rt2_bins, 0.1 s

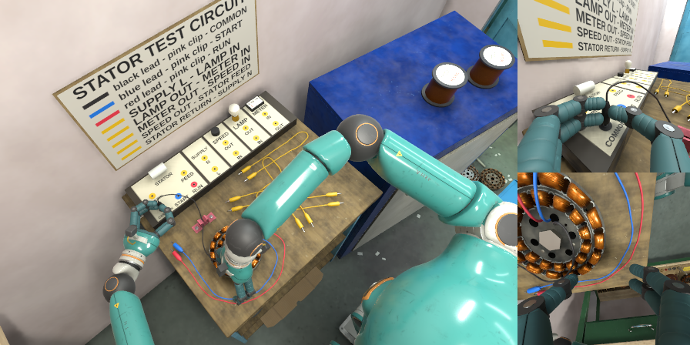R 439 182 61, 5 25 -97, -97 23 1, 72, tips 0 -46 146, 12 44 146, -12 44 146. L 726 172 62, 48 -87 -10, -88 -48 -2, 4, tips 0 14 130, 12 -6 131, -12 -7 132. Base. Camera 253 241 942, 34 -32 -88, -73 -68 -3

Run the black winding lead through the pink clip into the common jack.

0 128 128 128 128 128 128 109 128 128 128 128 128 128 128 128 128 128 128 125 128 128 128 255 128 128 128 128 128 128 128 128 128 128 128 128
